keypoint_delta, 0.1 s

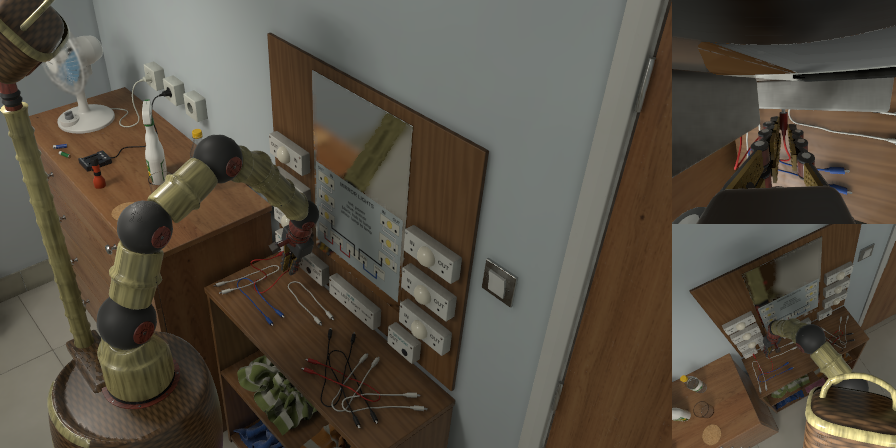R -143 1428 1668, -19 94 29, 58 34 -74, 11. Base. Camera 1513, 0 60 80, 100 0 0

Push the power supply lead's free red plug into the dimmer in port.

R505501504505504491492496507 B500500500
